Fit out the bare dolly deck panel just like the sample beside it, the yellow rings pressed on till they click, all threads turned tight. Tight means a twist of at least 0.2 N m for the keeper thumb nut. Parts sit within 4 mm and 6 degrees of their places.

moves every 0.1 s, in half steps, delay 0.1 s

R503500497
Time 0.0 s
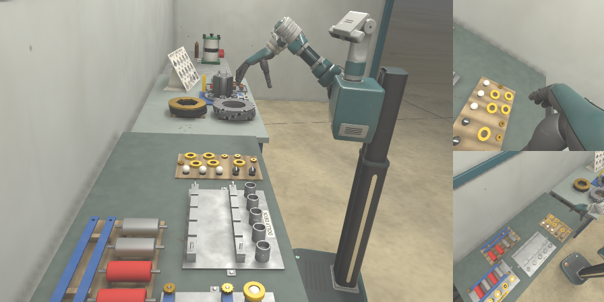C525 R529582586500600499401501516096t515488623i521606624m504606625r487607622l472604602e566542663

R503496497
R503488497e500490500
R501478499e499478501
R502468496e497468500
R502460496e499462499
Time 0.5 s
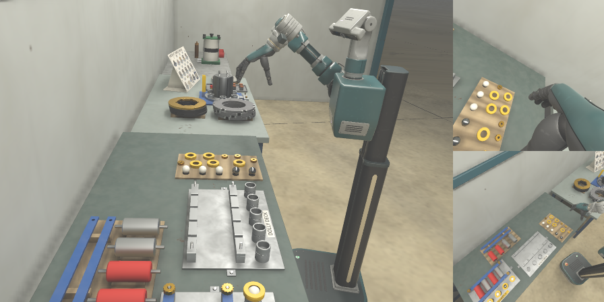C525 R529577586501600499401501516096t515488623i521606624m504606625r487607622l472604602e566538663

R503452497e501458499
R501448499e503458500
R501454499e500460500
R503458497e497460500
R503456497e499458499
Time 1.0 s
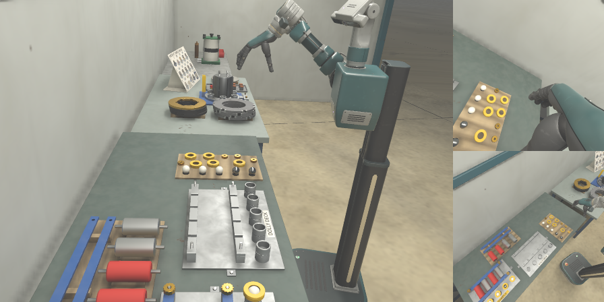C525 R529565586501600499401501516096t515488623i521606624m504606625r487607622l472604602e567527663

R502458496e500458500
R502458496e500460500
R503460497e499462501
R503462497e499462501
R503460497e499460501
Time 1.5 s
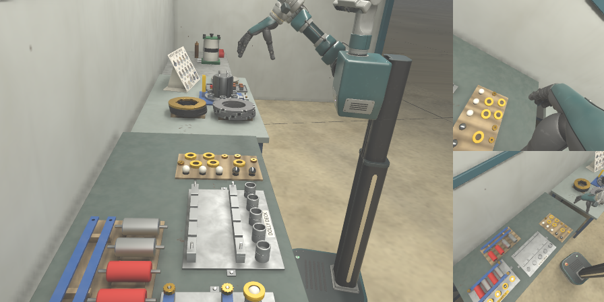C525 R529553586501600499401501516096t515488623i521606624m504606625r487607622l472604602e567515663

R503456497e500458500
R502458496e497460500
R502458496e497460500
R503458497e499458501
R503456497e500458500
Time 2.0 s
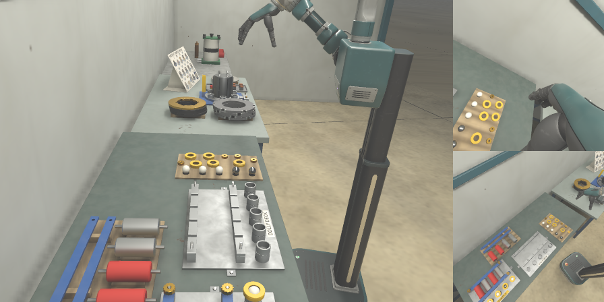C525 R529541586501600499401501516096t515488623i521606624m504606625r487607622l472604602e567504663

R503458497e500460500
R503460497e500462500
R502462496e499462501
R502462496e497462500
R503466497e496462501
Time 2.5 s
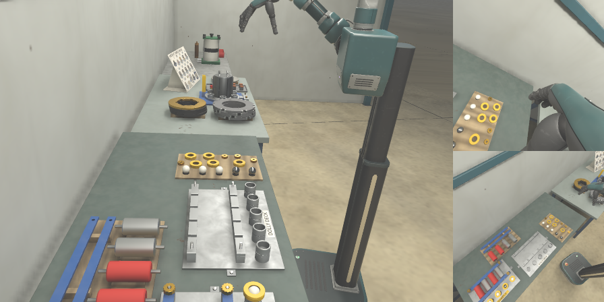C525 R529531586501600499401501516096t515488623i521606624m504606625r487607622l472604602e567493663

R503476497e497468503
R501486499e499482501
hold
hold
hold
hold
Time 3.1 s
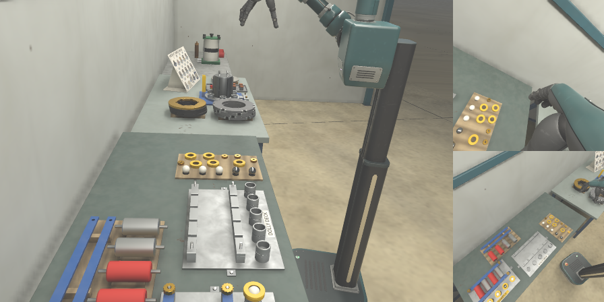C525 R529528586501600499401501516096t515488623i521606624m504606625r487607622l472604602e566489664

B500501500
B501505501
B502510502
B504516504
B506522505
B507528506
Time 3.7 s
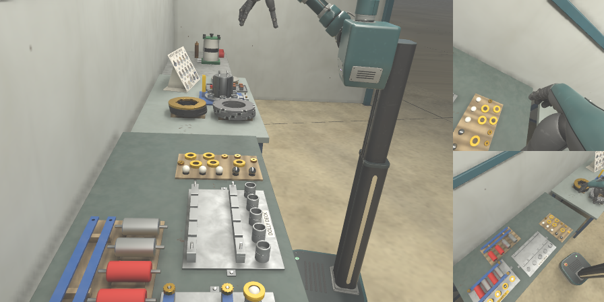C525 R528528581500600499401501515096t515488623i521606624m504606625r487607622l472604602e563489656

B508533507
B508538508
B509542509
B510546510
B512550511
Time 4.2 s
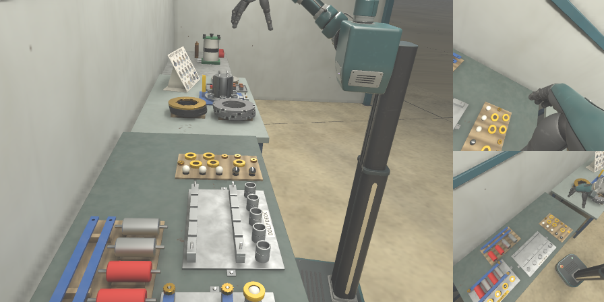C525 R521528559501600499401501512096t515488623i521606624m504606625r487607622l472604602e553489634

R502500496 B513554512
B513558513
B513561513
B514563513
B515564514
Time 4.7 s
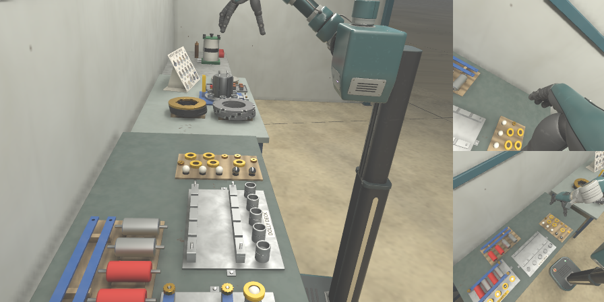C525 R511528524501600499400501507096t515488623i521606624m504606625r487607622l472604602e540489600

B515565514
B515566514
B515566514
B515566515
B515565515
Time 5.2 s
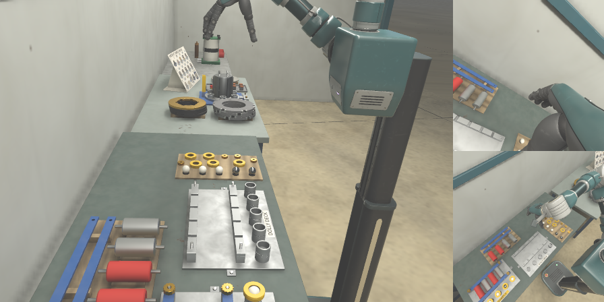C525 R501528479501600499400501502096t515488623i521606624m504606625r487607622l472604602e527489562

B514564514
B514563513
B514561513
B513558513
B512554512
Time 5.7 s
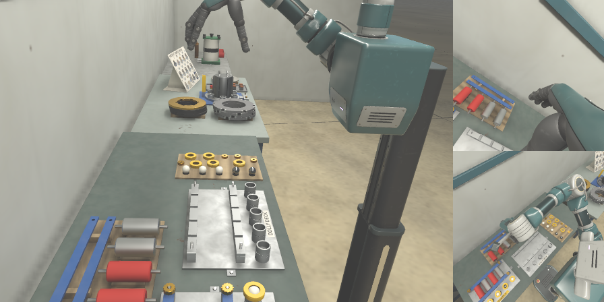C525 R495528441501600499400501496096t515488623i521606624m504606625r487607622l472604602e517489524

B511550511
B511547510
B510543509
B509538508
B507533507
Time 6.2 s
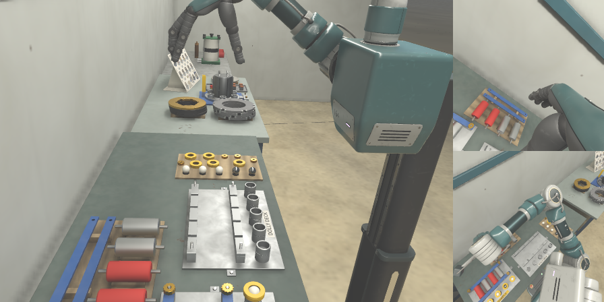C525 R492528412501600499400501493096t515488623i521606624m504606625r487607622l472604602e510489497

B506528506
B505522505
B504516504
B503511502
hold
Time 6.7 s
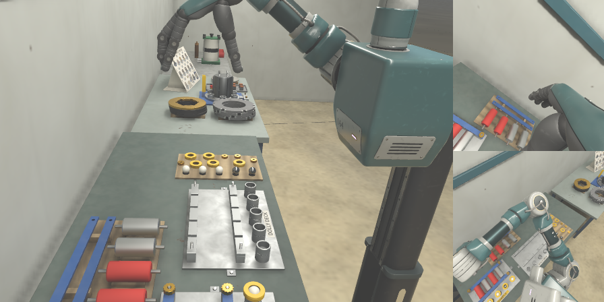C525 R491528399501600499400501491096t515488623i521606624m504606625r487607622l472604602e508489484

hold
hold
hold
hold
hold
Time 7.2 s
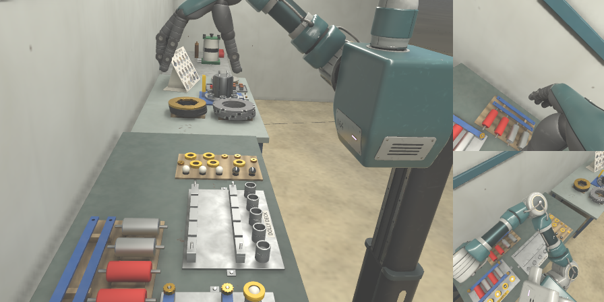C525 R491528400501600499400501491096t515488623i521606624m504606625r487607622l472604602e508489484

hold
hold
hold
hold
R504502496499500499500
R506514495495502491500
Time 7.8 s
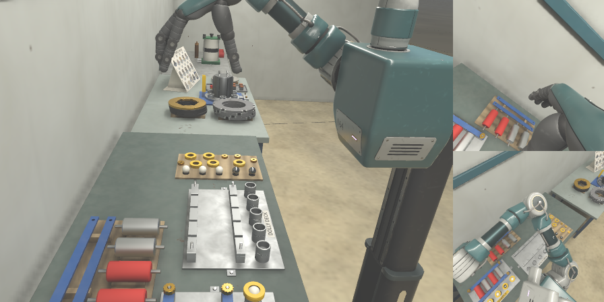C525 R491528399501600499400501491096t515488623i521606624m504606625r487607622l472604602e507489484

R510530490488504481500e487520509
R517548486480508467500e481532518
R526560481473512454500e475544523
R536570477466520441500e469560529
R545570475461528429500e468572536
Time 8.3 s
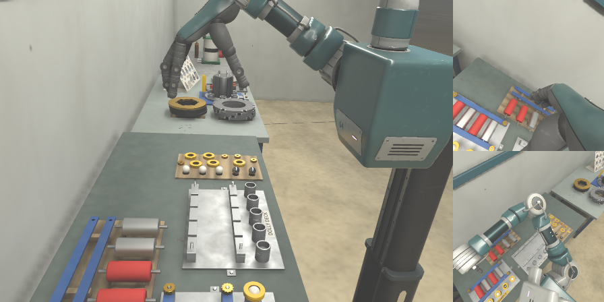C525 R497541395533591477406534497096t515488623i521606624m504606625r487607622l472604602e502498488

R552566470459538415500e470582542
R553556469459548404500e475592546
R548544469462558393500e479606550
R535532473467566383500e487612553
R513524476474572373500e498614559
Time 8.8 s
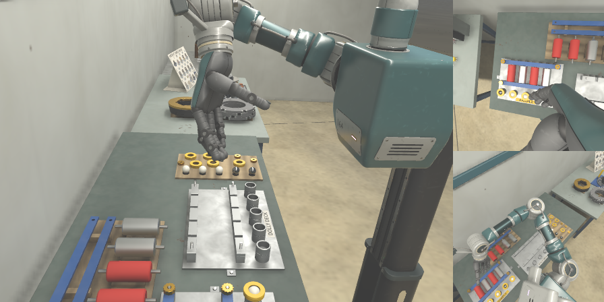C525 R510552386566532432460592505096t515488623i521606624m504606625r487607622l472604602e496523501

R488524484482578366500e510612557
R465534492492580362500
R446550504499578361500
R436572516504576361500
R434596529508572366500
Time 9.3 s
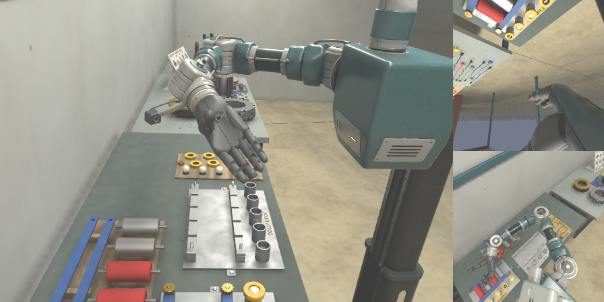C525 R499560384497475403572567481096t515488623i521606624m504606625r487607622l472604602e502552515

R444614539512566373500
R456624547514560383500
R473626550515554396500
R490620551514546410500
R501604545512538425500
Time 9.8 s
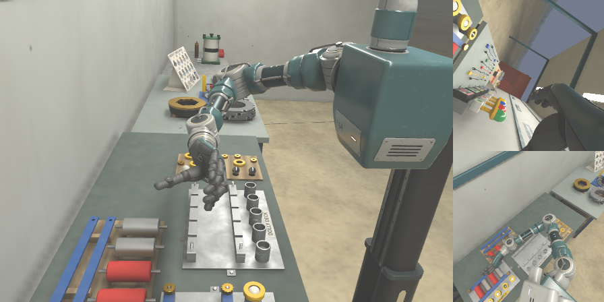C525 R485593397440526424574481435096t515488623i521606624m504606625r487607622l472604602e514568526

R509584538510530441500
R511560526508522459500
R508534514506512478500
R504512504503504492500
hold
